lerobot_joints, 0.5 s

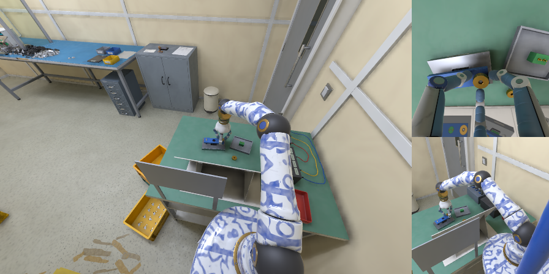R joints -1 60 34 66 -33 63 158, 621 189 72, 0 0 -100, -52 -85 0, 37, tips 0 -26 147, 23 13 147, -23 13 146. Torso joints 595. Base. Head 11 49. Camera 17 167 767, 65 13 -75, 20 -98 0
{"j1.pos": -0.9, "j2.pos": 60.3, "j3.pos": 34.1, "j4.pos": 66.5, "j5.pos": -33.1, "j6.pos": 62.5, "j7.pos": 157.6, "grip.pos": 26, "thumb_x.pos": 0.0, "thumb_y.pos": -26.4, "thumb_z.pos": 146.6, "index_x.pos": 23.2, "index_y.pos": 13.0, "index_z.pos": 147.1, "middle_x.pos": -23.4, "middle_y.pos": 13.1, "middle_z.pos": 146.4, "t1.pos": 594.7, "forward.pos": 0.0, "left.pos": 0.0, "turn_left.pos": 0.0, "pan.pos": 11.5, "tilt.pos": 48.6}

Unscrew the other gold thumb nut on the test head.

{"j1.pos": -0.7, "j2.pos": 60.4, "j3.pos": 34.6, "j4.pos": 66.6, "j5.pos": -33.6, "j6.pos": 62.7, "j7.pos": 154.6, "grip.pos": 17, "thumb_x.pos": 0.0, "thumb_y.pos": -19.0, "thumb_z.pos": 146.6, "index_x.pos": 17.2, "index_y.pos": 10.0, "index_z.pos": 146.1, "middle_x.pos": -17.9, "middle_y.pos": 10.3, "middle_z.pos": 146.5, "t1.pos": 594.7, "forward.pos": 0.0, "left.pos": 0.1, "turn_left.pos": 0.0, "pan.pos": 11.4, "tilt.pos": 48.6}
